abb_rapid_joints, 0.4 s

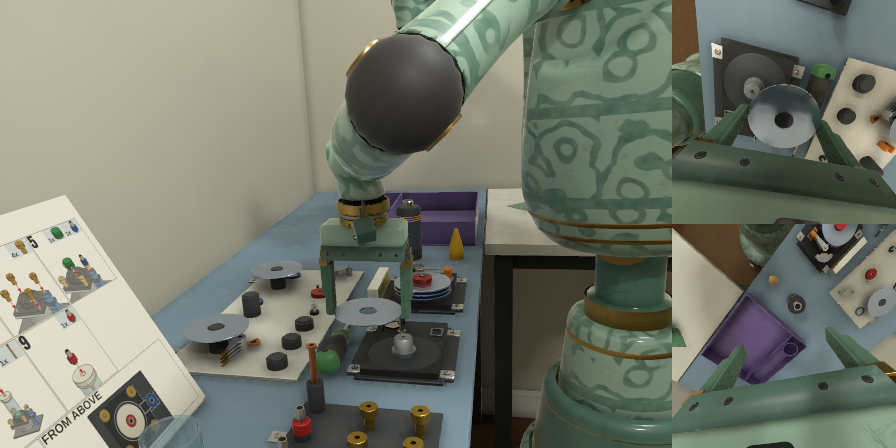R joints 104 28 -101 103 -111 97 -127, 434 -88 295, -1 3 -100, 15 99 2, 110. L joints -5 68 -30 129 73 -91 11, 249 334 64, 1 1 -100, 90 43 1, 94. Torso joints 418. Base. Camera -215 918 380, 64 -73 -25, -76 -64 -7
T_ROB_R: MoveAbsJ [104.0,27.6,-100.7,102.9,-110.9,97.3,-127.2], vmax, fine, tool0;
T_ROB_R: g_MoveTo 110.0;
T_ROB_L: MoveAbsJ [-5.0,67.8,-30.4,128.6,73.5,-91.4,11.1], vmax, fine, tool0;
T_ROB_L: g_MoveTo 94.0;
Set_torso [417.6];
Set_base [0.0,0.0,0.0];

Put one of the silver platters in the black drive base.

T_ROB_R: MoveAbsJ [104.0,27.5,-100.7,102.9,-110.9,97.3,-127.2], vmax, fine, tool0;
T_ROB_L: MoveAbsJ [-15.9,72.1,-31.4,132.6,62.5,-81.9,13.6], vmax, fine, tool0;
T_ROB_L: g_MoveTo 85.0;
Set_base [0.0,-0.1,0.0];
